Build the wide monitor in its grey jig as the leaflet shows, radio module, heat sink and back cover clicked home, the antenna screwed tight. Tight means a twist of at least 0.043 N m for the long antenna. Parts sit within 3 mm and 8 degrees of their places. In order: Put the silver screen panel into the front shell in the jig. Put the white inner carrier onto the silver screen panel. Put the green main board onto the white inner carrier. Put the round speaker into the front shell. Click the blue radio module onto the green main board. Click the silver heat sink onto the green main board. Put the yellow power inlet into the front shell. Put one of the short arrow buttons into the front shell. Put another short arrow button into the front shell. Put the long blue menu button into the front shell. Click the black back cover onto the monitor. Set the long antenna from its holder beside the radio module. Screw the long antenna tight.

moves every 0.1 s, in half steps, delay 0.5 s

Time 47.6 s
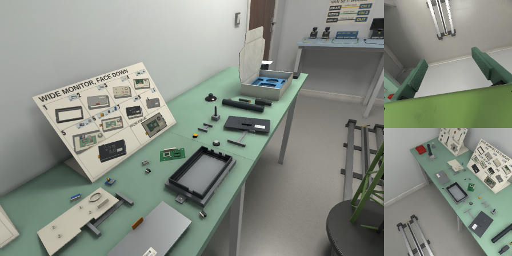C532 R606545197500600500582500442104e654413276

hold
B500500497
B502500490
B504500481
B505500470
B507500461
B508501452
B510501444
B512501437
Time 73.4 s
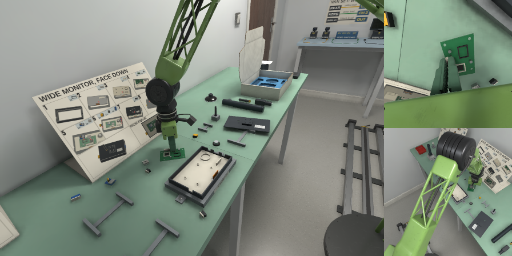C532 R476615394500600500512500401005e543459379

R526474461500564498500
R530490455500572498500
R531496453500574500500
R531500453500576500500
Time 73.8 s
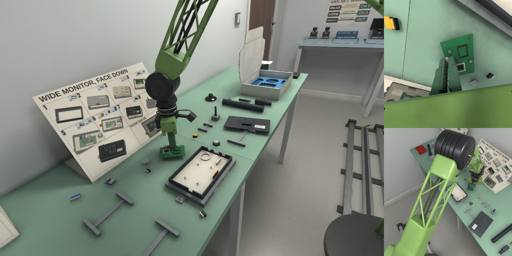C532 R477608392500600500502500400007e547453378

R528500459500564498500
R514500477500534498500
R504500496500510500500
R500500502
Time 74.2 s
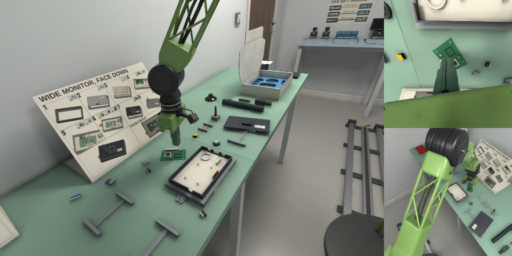C532 R484604382500600500447500415000e550447372

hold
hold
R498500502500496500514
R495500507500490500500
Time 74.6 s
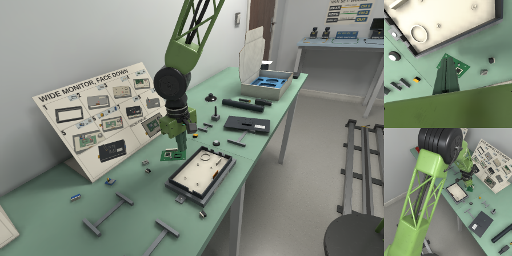C532 R486604378500600500430500429000e551446368

R488500517500474500500
R479500528500456500500
R472500539500440500500
R466502546500432500500
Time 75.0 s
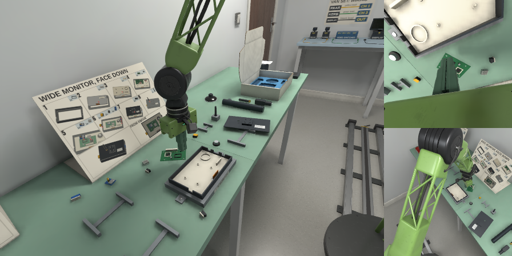C532 R486604378500600500431500427007e551445368

R466502544500432500500
R470502539500440500500
R481510528500458500500
R489518515500476500500
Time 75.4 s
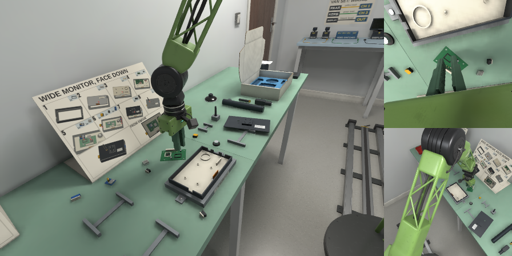C532 R481604385500600500461500408014e550448372

R495518507500488500500
R498512502
R500506500
hold
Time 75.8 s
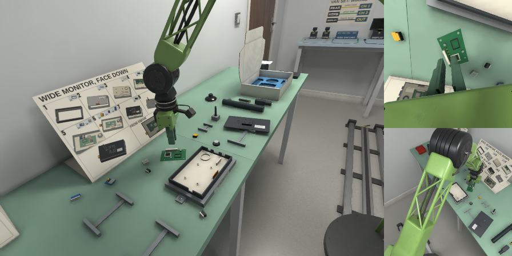C532 R476606392500600500497500400014e547452377

hold
hold
hold
R506506499
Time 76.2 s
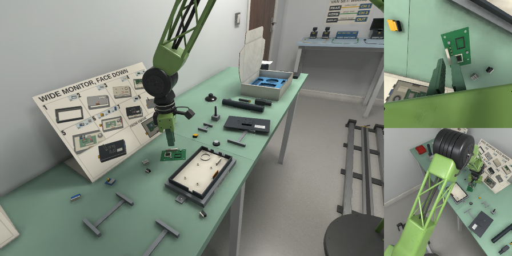C532 R476608393500600500501500400014e546454378

R512514501
R510526501
R504534500500502500500
R502530500
R500518500500500500486
hold
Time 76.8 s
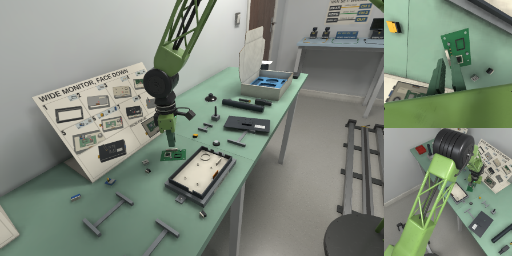C532 R477610393500600500501500400014e546454378

R500504500
hold
hold
hold
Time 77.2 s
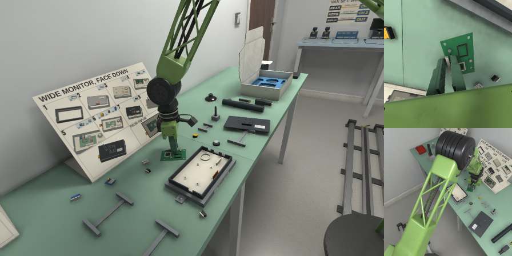C532 R477615393500600500500500400013e543458379

hold
hold
R500492500
R502482498500502500500
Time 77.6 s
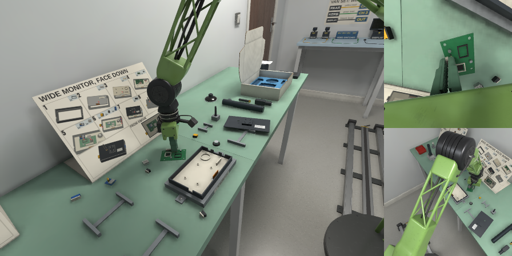C532 R477615393500600500500500400005e543458379

R503460494500512500500
R507448487500524500500
R516454474500542500500
R525472463500558500500
R528488455500570500500
R531496453500574500500
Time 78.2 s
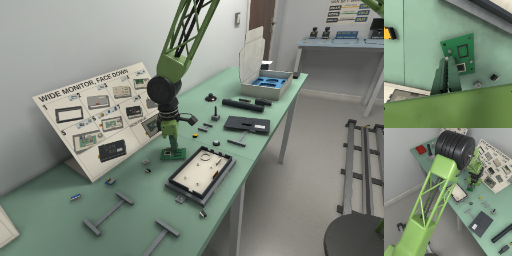C532 R478611392500600500496500400005e545455378

R531500453500576500500
R533500450500576500500
R533500450500578500500
R531500451500578500500
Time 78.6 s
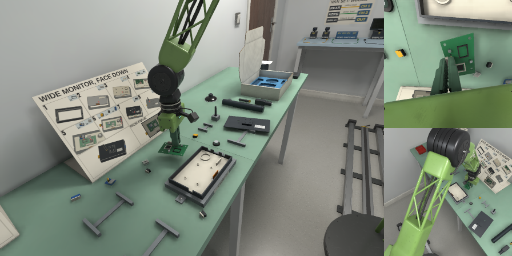C532 R482604385500600500458500409005e550448373

R531498451500576500500
R533500450500576498500
R533500450498576500500
R531500451498576500500
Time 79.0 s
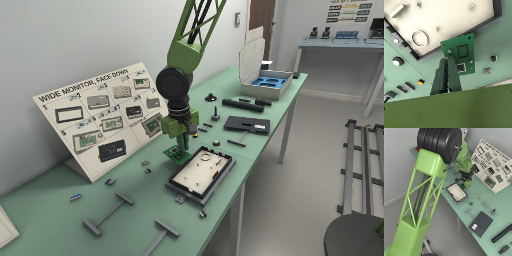C532 R490604374500600500412500453005e552444366

R531500453500576500500
R526500457500570500500
R525500465500560500500
R516506476500540500500
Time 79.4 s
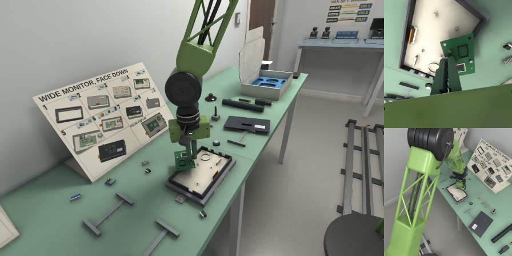C532 R496604364500600500400500500005e554441359

R509514485500524498500
R504516496
R500512500
R500506500500500502500
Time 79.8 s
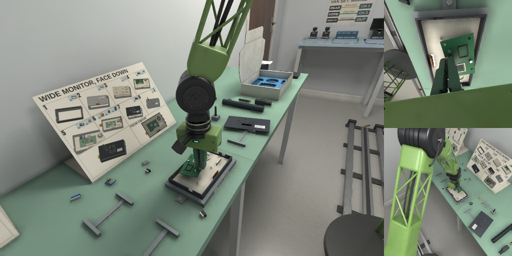C532 R502604355500600500415499552005e556439353

R500502500
hold
hold
hold
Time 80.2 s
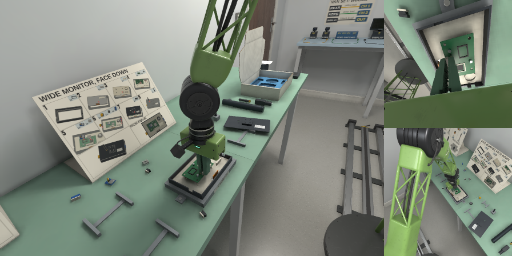C532 R503607353501600500418500558005e554440352

hold
hold
hold
R500502500
R500506500498500500500
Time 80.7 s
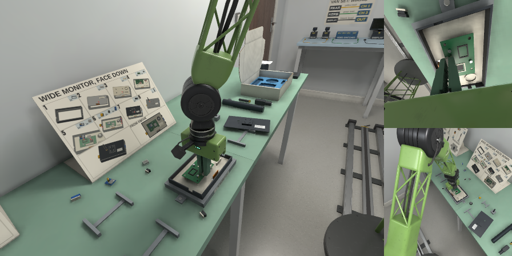C532 R503607353500600500418500558005e554440352

R498508500
R498510500
R500510500
R502510500
R502508500
R500504500
R500500500
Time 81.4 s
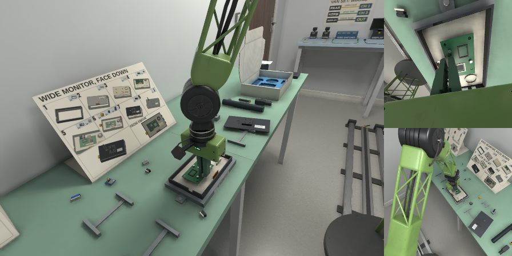C532 R503609353500600499419500558005e553441352

hold
hold
hold
hold
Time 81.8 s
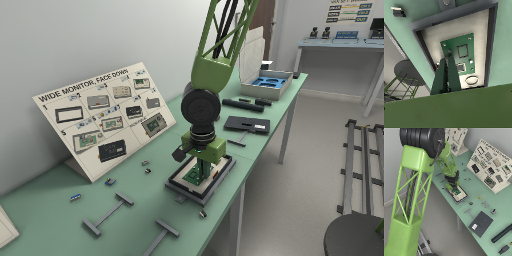C532 R503610353500600500418500558005e553442352

hold
R500500500500500500510
R500500500500500500506
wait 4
R500490500
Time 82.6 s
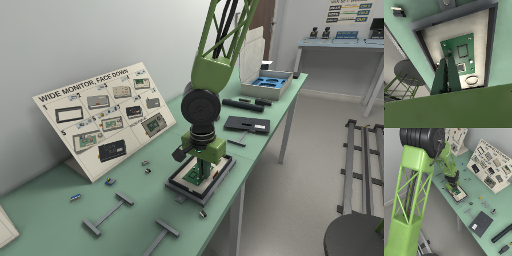C532 R503610353500600499419500558011e553442352

R500480502
R501472506500498500500
R503472514500494500515
R510480537500486500500
R518492563500476500500
R525500594500466500500
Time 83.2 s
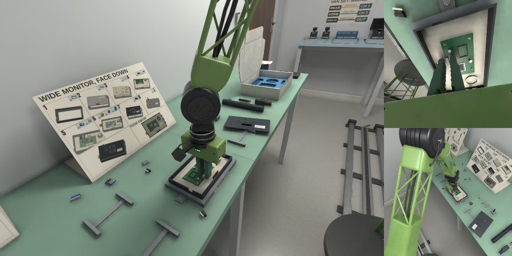C532 R503608353500600499419500558012e554441352

R531500613500460500500
R535500625500456500500
R533502625502456500500
R531500611502460500500
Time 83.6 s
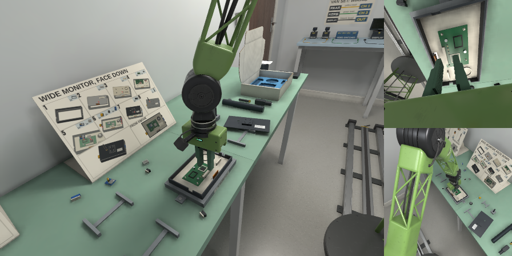C532 R506604363500600499411500546027e557438358

R525500592502466500500
R518504561502476500500
R509508533502486500500
R503512512
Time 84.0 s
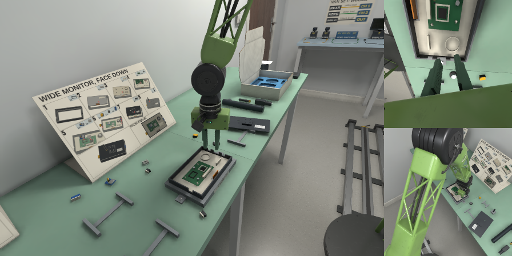C532 R512604386500600499402500520027e561437376

R500510504
R500506502
R500502500
hold
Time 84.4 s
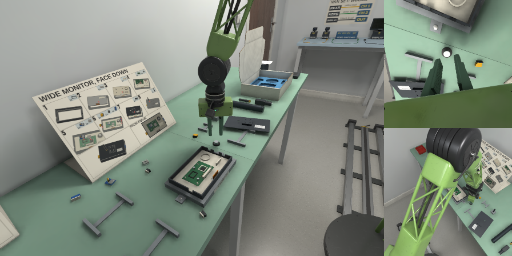C532 R516605401500600500400500501027e563437386

hold
hold
R501506492
R501514486
R501526488
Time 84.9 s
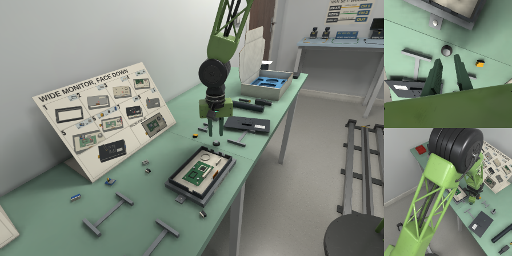C532 R516607401500600500400500501027e562438386

R500534496
R500530498
R500518500498500500482
R500508500
hold
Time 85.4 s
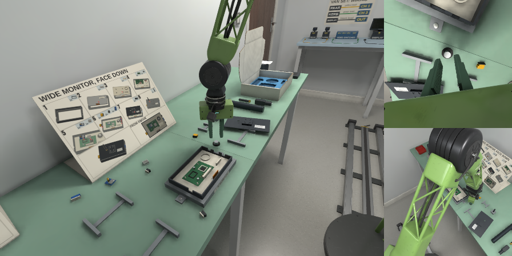C532 R516609399500600501400500501027e560440385

hold
hold
hold
hold
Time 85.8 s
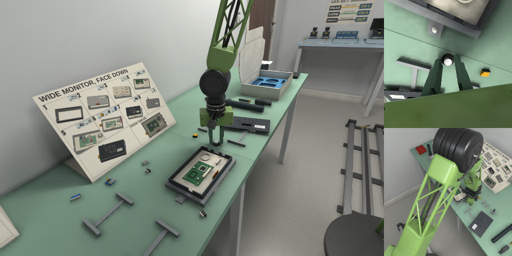C532 R516614399500600500400500501022e557443387

hold
R500492500
R500480498500498500500
R497460490500488500500
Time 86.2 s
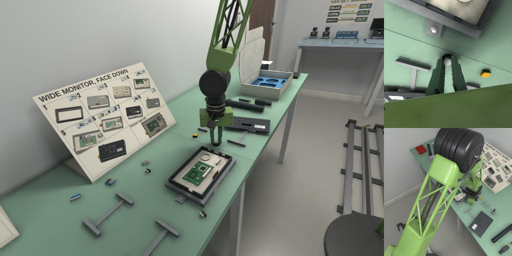C532 R516614399500600500400500501016e557443387

R490450479500476498500
R482456462498458498500
R475472446496438498500
R467488435496424498500
R465494429496420498500
R467502435496426496500
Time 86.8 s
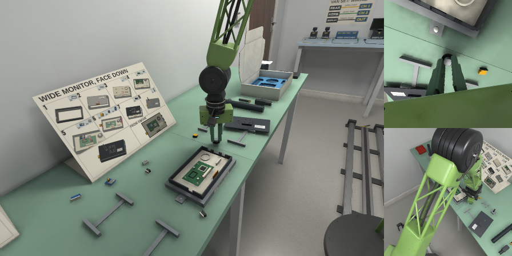C532 R515607397500600500400500492016e561438384

R475504446496438496500
R484514463496458498500
R490520481498476500500
R495520492500490500500
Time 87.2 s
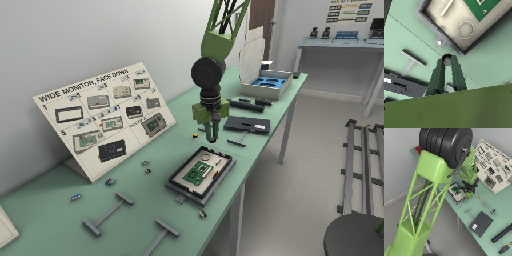C532 R510603386502600498413500450016e560437374

R498512498
R500506500
hold
hold
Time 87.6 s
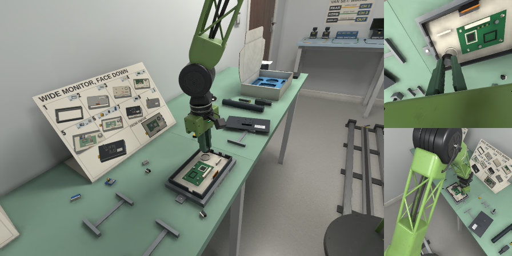C532 R505605376505600496440500420016e556440369

hold
hold
hold
hold
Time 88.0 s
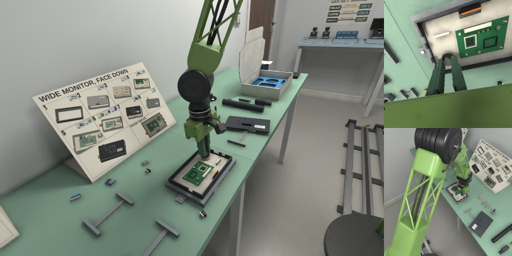C532 R505607375505600497442500419016e555442369

R502502500
R502506500
R502508500
R500508500
R498504500
R496502502
R496502502
R498502502
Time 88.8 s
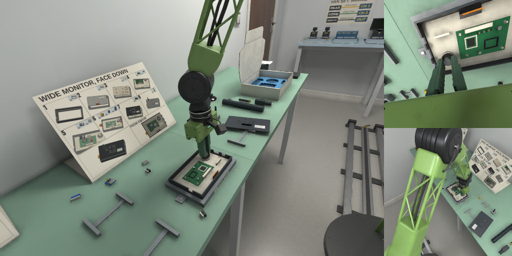C532 R505608375505600497442500419016e554442369

R500502500500500504500
R500502500503500506500
R500502500505500506500
R500504498505500506500
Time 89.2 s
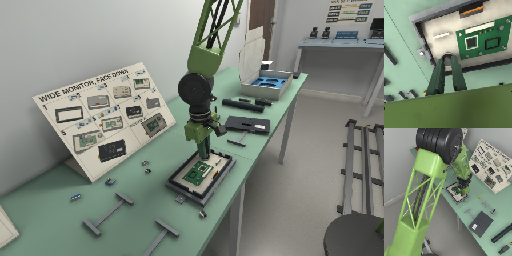C532 R505609375505600497442500419016e554443369

hold
hold
hold
R500500500500500500510
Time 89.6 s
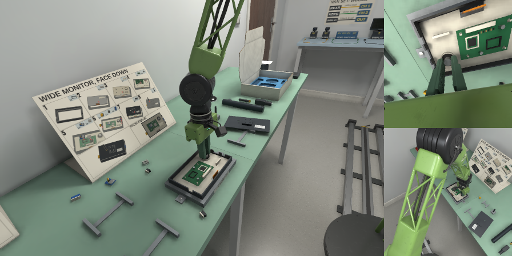C532 R505609375502600498442500419016e554442369

R500500500500500500507
hold
hold
R500500502
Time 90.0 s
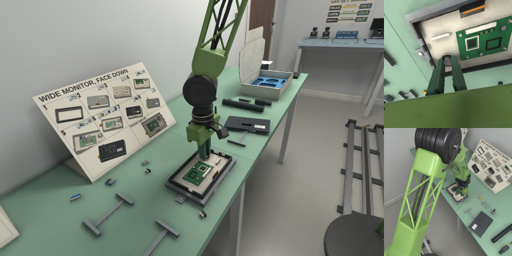C532 R505610375500600499442500419016e554442368

hold
hold
hold
R500490500
R498480498
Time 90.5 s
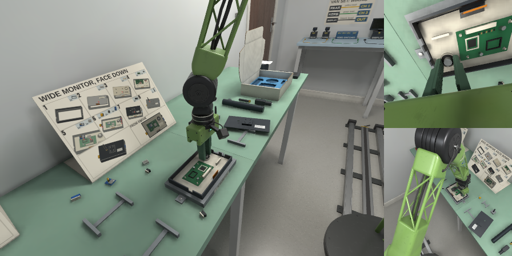C532 R505610375500600499442500419023e554442368

R487470495500498502500
R471468493500496500500
R444478487502494500500
R418492480502492500500
R395500474500490500500
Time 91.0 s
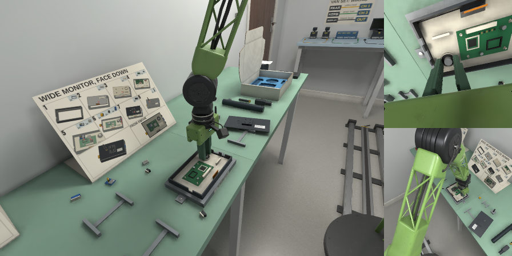C532 R505608375500600499442500419023e555441368

R381500472500488500500
R374500470500488500500
R372502468500488502500
R372500470500488502500
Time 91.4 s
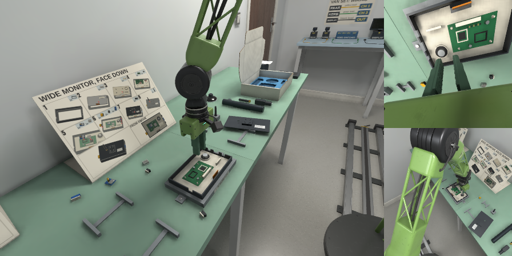C532 R496603373500600500444500417023e554442365

R374502470500488502500
R376502470498490502500
R383502473498490502500
R399502478500490502500
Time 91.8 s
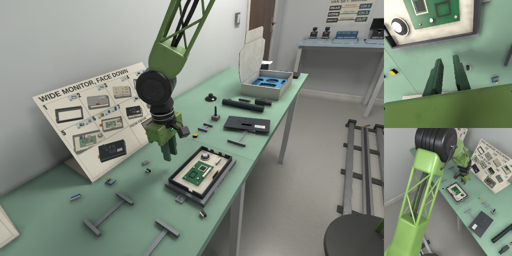C532 R471603367501600500452501412023e544453360

R422502482500492502500
R450504487500494502500
R473508495
R490510497
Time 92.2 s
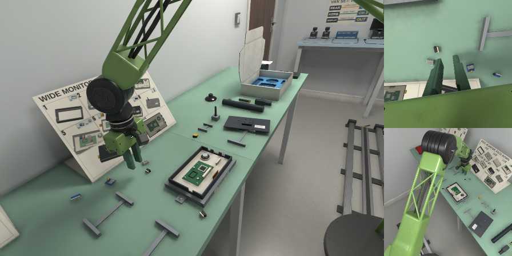C532 R444603361501600500459500409023e533469356

R496508500
R500506500
hold
hold
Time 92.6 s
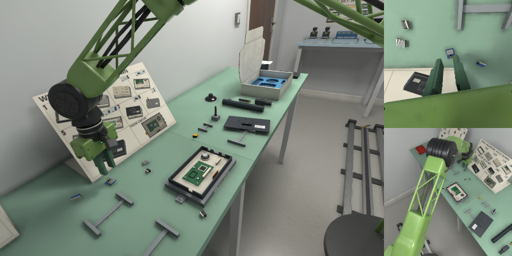C532 R430604358500600500464500407023e527479354

hold
hold
R506502497
R510508497
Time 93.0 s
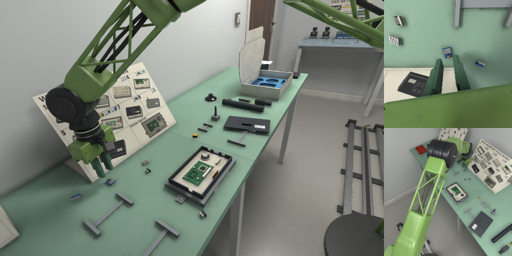C532 R429605358500600500464500407023e527480354

R510518497
R504530498
R502536498
R502534500
R500524500
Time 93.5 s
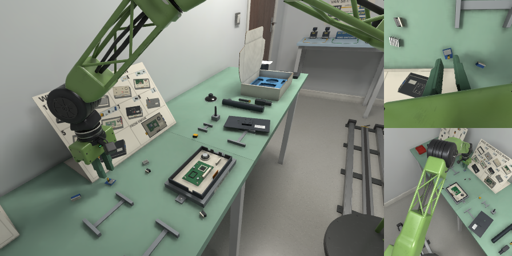C532 R430606357500600500464500407023e527479354

R500514500500500500487
hold
hold
hold
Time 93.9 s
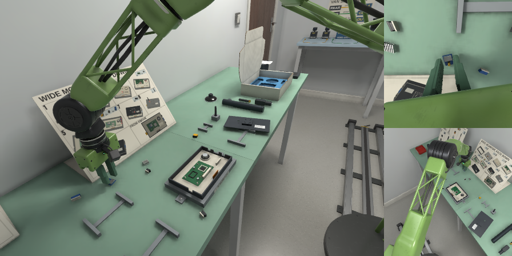C532 R431612357500600500464500407023e526483354

hold
hold
hold
hold
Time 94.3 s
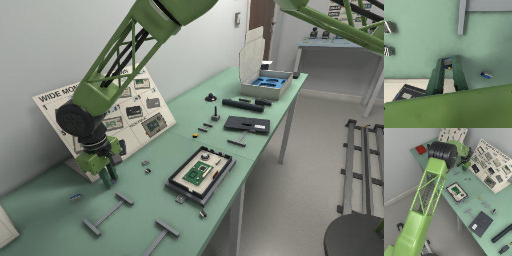C532 R431614357500600500464500407017e525484354

R500492500
R502482500500498500500
R514462501500490500500
R530452501500480500500
R556456500500464500500
R584474500500450498500
R607490501500438498500
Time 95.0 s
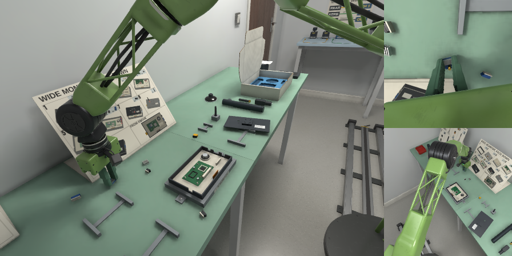C532 R431613357500600500464500407017e526482354

R623496502500432500500
R629498501500428500500
R631498501500428498500
R629500501500428498500
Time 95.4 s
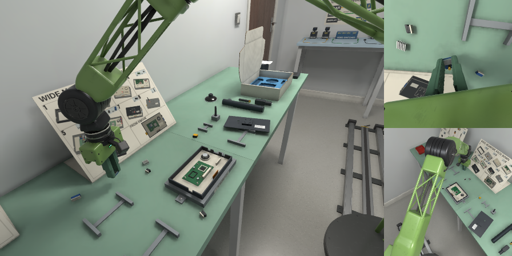C532 R440605357499600500484500401017e533469354

R623500500500430498500
R606498499502438498500
R584502500502450498500
R554506501500466498500
